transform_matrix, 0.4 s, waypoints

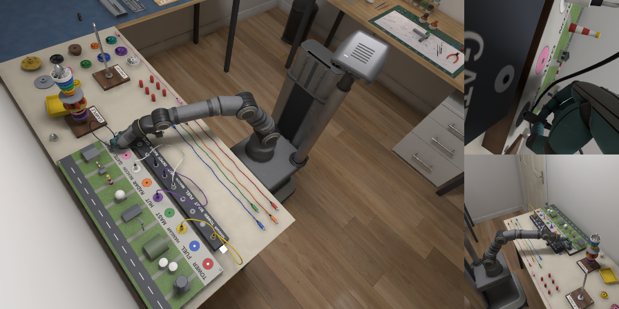R 637 -281 49, 30 -80 -53, 93 38 -5, 0, tips 15 30 89, 15 48 92, 5 38 54. Base. Camera 805 411 987, -43 -33 -84, -75 65 13
matrix: -0.235 0.925 0.298 0.637 0.473 0.377 -0.796 -0.281 -0.849 -0.046 -0.527 0.049; gripper: 0.000; thumb: 0.015 0.030 0.089; index: 0.015 0.048 0.092; middle: 0.005 0.038 0.054
base: 0.000 0.000 0.000

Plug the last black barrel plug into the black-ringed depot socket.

matrix: -0.243 0.925 0.292 0.638 0.475 0.376 -0.795 -0.284 -0.846 -0.054 -0.531 0.038; gripper: 0.001; thumb: 0.020 0.052 0.074; index: 0.021 0.025 0.073; middle: 0.005 0.038 0.053
